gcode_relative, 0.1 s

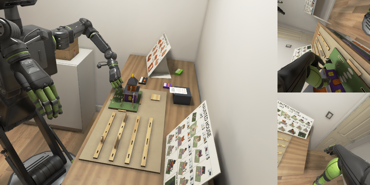R 534 -227 429, 0 0 -100, 100 0 0, 96, tips 15 -12 123, 21 106 124, 4 106 125, -13 107 122, -28 104 102. L 307 426 103, 46 22 -86, -43 90 0, 28, tips 15 -17 124, 15 -77 126, 6 -43 74, -10 -40 66, -21 -39 59. Base. Camera 1039 -524 806, -45 73 -52, 83 56 7

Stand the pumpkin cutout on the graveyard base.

T1 G91 G1 X0.4 Y-0.1 Z-0.2
T2 G91 G1 X8.6 Y-18.5 Z0.1 A0.0 B0.0 C0.0 S28.2
